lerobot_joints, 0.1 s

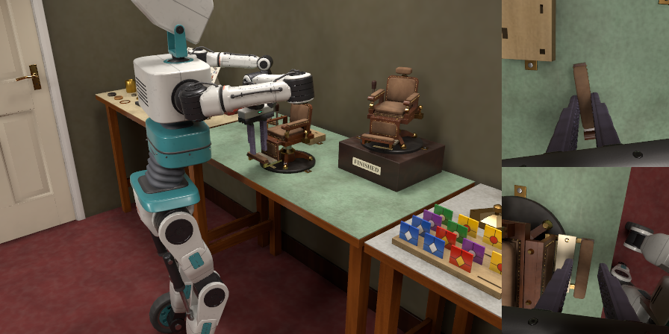R joints 98 29 -98 126 -89 82 -5, 324 -73 101, 4 1 -100, -98 -21 -4, 40. L joints 89 47 -93 83 89 -86 -29, 532 291 80, 1 0 -100, -91 -41 -1, 19. Torso joints 386. Base. Camera -349 -1596 753, 35 85 -40, 92 -40 -4
{"right_j1.pos": 98.3, "right_j2.pos": 28.9, "right_j3.pos": -98.2, "right_j4.pos": 126.5, "right_j5.pos": -89.1, "right_j6.pos": 82.1, "right_j7.pos": -4.9, "right_grip.pos": 31, "left_j1.pos": 89.4, "left_j2.pos": 46.7, "left_j3.pos": -93.0, "left_j4.pos": 83.5, "left_j5.pos": 89.5, "left_j6.pos": -86.1, "left_j7.pos": -29.0, "left_grip.pos": 15, "t1.pos": 385.9, "forward.pos": 0.0, "left.pos": 0.0, "turn_left.pos": 0.0}

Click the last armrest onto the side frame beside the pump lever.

{"right_j1.pos": 97.8, "right_j2.pos": 38.7, "right_j3.pos": -98.8, "right_j4.pos": 129.2, "right_j5.pos": -88.5, "right_j6.pos": 82.6, "right_j7.pos": -12.1, "right_grip.pos": 31, "left_j1.pos": 92.2, "left_j2.pos": 44.2, "left_j3.pos": -91.0, "left_j4.pos": 86.6, "left_j5.pos": 91.4, "left_j6.pos": -90.5, "left_j7.pos": -12.9, "left_grip.pos": 0, "t1.pos": 387.4, "forward.pos": 0.0, "left.pos": 0.0, "turn_left.pos": 0.0}
